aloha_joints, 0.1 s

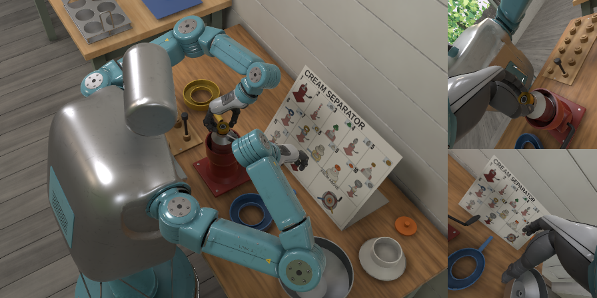R joints 103 58 -38 141 88 -115 73, 421 -240 263, 0 0 -100, 100 0 0, 96, tips 15 -12 123, 21 106 124, 4 106 125. L joints 124 2 -86 83 140 -113 -112, 395 9 221, -1 0 -100, 92 -39 -1, 31, tips 15 -25 124, 21 -69 125, 3 -72 125. Torso joints 130. Base. Camera -68 -804 1333, 30 53 -80, 86 -51 -1
[2.156, 0.042, -1.502, 1.451, 2.437, -1.972, -1.954, 0.32, 0.015, -0.025, 0.124, 0.021, -0.069, 0.125, 0.003, -0.072, 0.125, 1.797, 1.012, -0.658, 2.467, 1.529, -2.014, 1.273, 1.00, 0.015, -0.012, 0.123, 0.021, 0.106, 0.124, 0.004, 0.106, 0.125, 0.130, 0.000, 0.000, 0.000]

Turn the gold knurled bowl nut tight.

[2.336, -0.064, -1.671, 1.462, 2.423, -2.024, -2.458, 0.16, 0.014, -0.037, 0.121, 0.021, -0.063, 0.123, 0.004, -0.068, 0.124, 1.797, 1.012, -0.657, 2.468, 1.530, -2.013, 1.274, 1.00, 0.015, -0.012, 0.123, 0.021, 0.106, 0.124, 0.004, 0.106, 0.125, 0.130, 0.000, 0.000, 0.000]
